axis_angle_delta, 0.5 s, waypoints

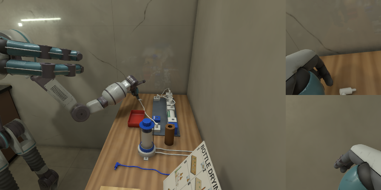R 686 -139 649, 31 93 -21, 95 -32 1, 119, tips 21 -14 152, 30 130 154, 6 130 155. L 431 835 42, 18 17 -97, 67 -74 0, 13, tips 24 -35 133, 26 -82 135, 9 -54 93. Base. Camera 985 -394 724, -33 83 -44, 93 37 -1

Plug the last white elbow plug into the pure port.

right position: 0.0 0.0 0.0; rotation: -0.12 0.05 -0.99 0.4; thumb: 0.0 0.0 0.0; middle: 0.0 0.0 0.0
left position: 2.0 2.6 -1.3; rotation: -0.13 0.25 -0.96 0.5; thumb: 0.0 0.0 0.0; middle: 0.0 0.0 0.0
base: 0.0 0.0 0.0
